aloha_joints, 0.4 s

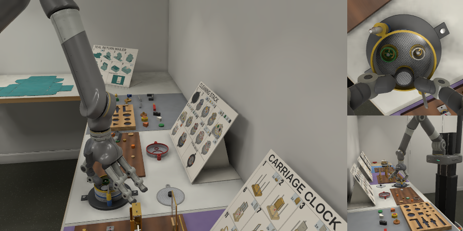R joints -8 42 -36 128 50 32 -24, 431 -168 58, 0 0 -100, 51 -86 0, 26, tips 0 -26 158, 30 125 157, 0 24 160, -30 122 159. Torso joints 874. Base. Camera 188 -901 613, 52 76 -38, 83 -56 2
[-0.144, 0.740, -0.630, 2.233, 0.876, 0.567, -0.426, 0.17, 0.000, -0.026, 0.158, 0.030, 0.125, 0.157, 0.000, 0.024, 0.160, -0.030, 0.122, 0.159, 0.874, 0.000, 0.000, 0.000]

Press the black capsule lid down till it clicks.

[-0.144, 0.740, -0.630, 2.232, 0.875, 0.567, -0.426, 0.09, 0.000, -0.020, 0.158, 0.030, 0.125, 0.156, 0.000, 0.015, 0.160, -0.030, 0.125, 0.157, 0.874, 0.000, 0.000, 0.000]
